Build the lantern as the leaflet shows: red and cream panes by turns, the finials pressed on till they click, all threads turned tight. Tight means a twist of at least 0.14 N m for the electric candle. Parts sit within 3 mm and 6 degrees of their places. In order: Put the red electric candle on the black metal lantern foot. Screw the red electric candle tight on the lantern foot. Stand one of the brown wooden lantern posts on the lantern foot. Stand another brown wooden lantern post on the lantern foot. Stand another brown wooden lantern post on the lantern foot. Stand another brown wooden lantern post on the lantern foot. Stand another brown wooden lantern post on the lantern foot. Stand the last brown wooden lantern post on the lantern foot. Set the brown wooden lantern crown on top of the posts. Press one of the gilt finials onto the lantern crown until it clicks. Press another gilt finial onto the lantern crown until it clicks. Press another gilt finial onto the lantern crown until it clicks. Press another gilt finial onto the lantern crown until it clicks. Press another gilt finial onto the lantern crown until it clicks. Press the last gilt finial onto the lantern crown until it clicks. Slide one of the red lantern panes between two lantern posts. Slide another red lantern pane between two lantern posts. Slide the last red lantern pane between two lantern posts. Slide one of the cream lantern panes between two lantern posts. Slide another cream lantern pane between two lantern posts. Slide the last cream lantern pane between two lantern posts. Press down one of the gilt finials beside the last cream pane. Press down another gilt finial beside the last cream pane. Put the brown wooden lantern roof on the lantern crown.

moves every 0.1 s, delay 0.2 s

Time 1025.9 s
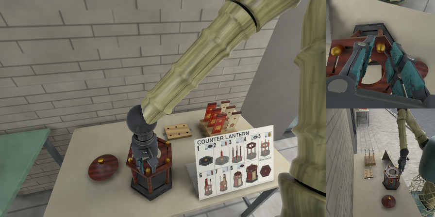C538 R486620325500600500400500493032e572482329 E485537

R526474523500513500500e545500482
R534486529500514500500e544505486
R540495534500515499500e541509488
R542500536500515499500e539510489
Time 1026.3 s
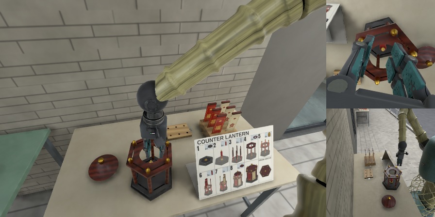C538 R499611336500600499401500514035e592482320 E485537

R542501536500516499500e536511488
R542500536500516499500e533510488
R542500536501516499500e531510488
R542501537501516499500e528510489
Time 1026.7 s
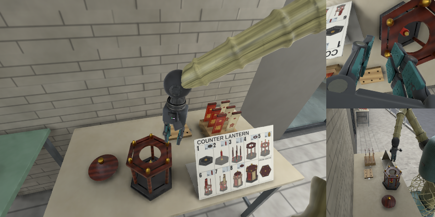C538 R517611351499600498407500537035e609487315 E485537

R542501537501515499500e524510489
R543500537501516499500e522509489
R542500536501516499500e519509491
R542500536500516499500e517509493
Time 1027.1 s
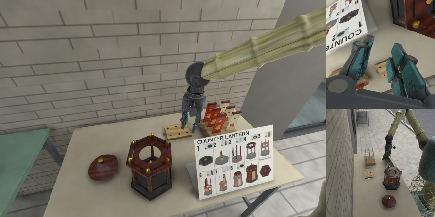C538 R534612365499600499417500555035e622493310 E485537

R542501536500516499500e514509495
R543501537501516499500e512508496
R543500536501515499500e510507497
R542500536501515499500e508508500
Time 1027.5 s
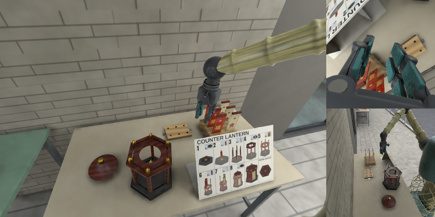C538 R553612381499600499432500574035e630498308 E485537

R542500537500516499500e506508502
R542501537500516499500e504508504
R541502535501515499500e503507505
R538506532501514499500e502508508
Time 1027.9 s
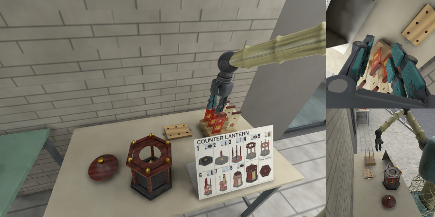C538 R571612396499600498451501587035e633502308 E485537

R533513528501514499500e499509512
R525526522500513499500e497511515
R517534516500512499500e496512517
R510532508501508499500e497510514
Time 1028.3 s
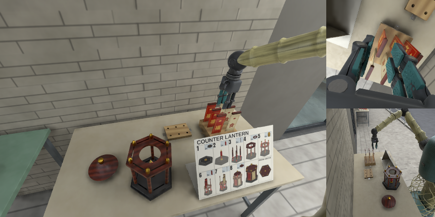C538 R587621409499600498472502596035e634506313 E485537

R504525502501504499500e498506510
R500514499
hold
R498500500
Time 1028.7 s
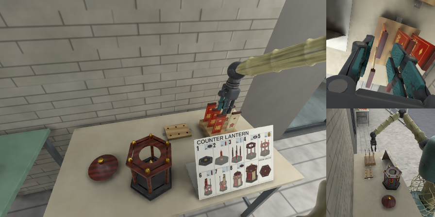C538 R589630411500600498478501598035e633510318 E485537

hold
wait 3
R500499499
hold
R500499499
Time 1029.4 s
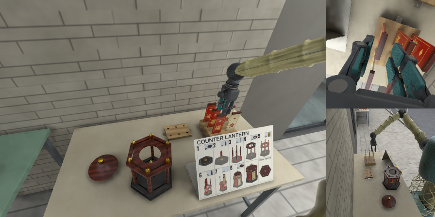C538 R588630411500600499478501598035e632510318 E485537

hold
hold
R498509500
R497517501
R498518501500499500500e499508507
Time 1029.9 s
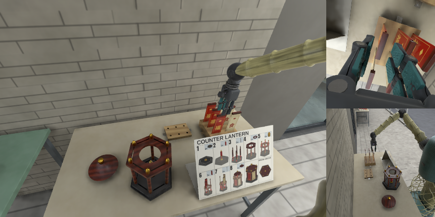C538 R589630411500600499478501598035e632510319 E485537

R499514500e501508505
R500508499
hold
hold
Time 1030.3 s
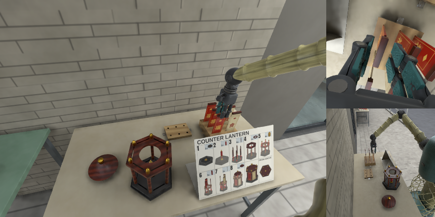C538 R588638411500600499477501597035e631513322 E485537

R498499500501500500465
hold
hold
R500500499
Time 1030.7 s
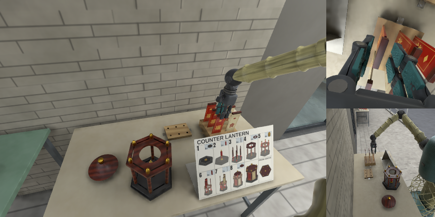C538 R588638411500600499477500597035e632512322 E485537

hold
hold
hold
hold
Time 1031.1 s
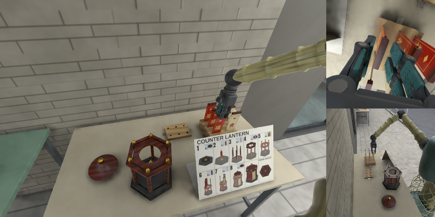C538 R588638411500600500477500597012e632513321 E485537

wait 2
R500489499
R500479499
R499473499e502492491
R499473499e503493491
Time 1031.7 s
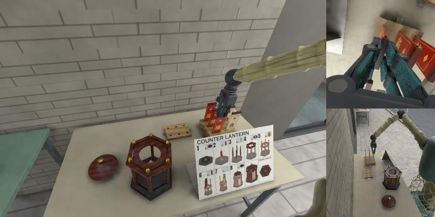C538 R588635410500600499477500597011e632511319 E485537

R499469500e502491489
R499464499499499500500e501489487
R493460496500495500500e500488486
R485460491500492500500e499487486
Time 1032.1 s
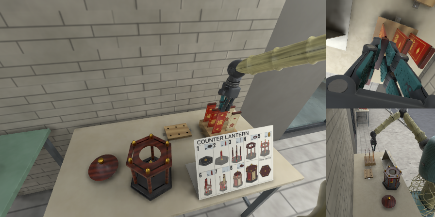C538 R588622411500600500477500597007e633507314 E485537

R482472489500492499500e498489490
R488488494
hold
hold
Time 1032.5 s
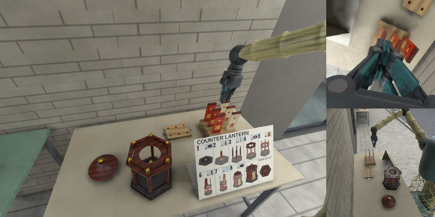C538 R582608408500600500467500594000e633502310 E485537

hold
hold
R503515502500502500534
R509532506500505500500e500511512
